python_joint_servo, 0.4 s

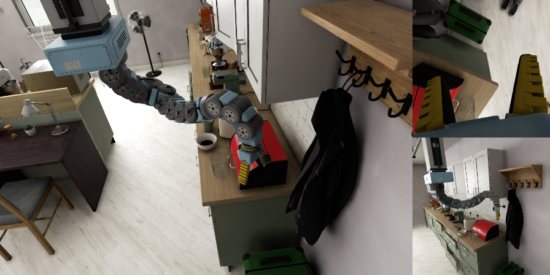R joints 79 21 35 11 -153 39 6, -279 -511 1307, -7 -3 -100, -66 75 2, 92. Torso joints 573. Base. Camera -945 -359 2041, 79 1 -62, -8 -99 -11
arm.servo_j([1.387, 0.373, 0.617, 0.197, -2.668, 0.687, 0.110])
arm.gripper.move(0.092)
torso.move(0.573)
base.move(0.000, 0.000, 0.000)

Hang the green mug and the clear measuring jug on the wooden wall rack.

arm.servo_j([1.533, 0.361, 0.585, 0.181, -2.318, 0.680, -0.019])
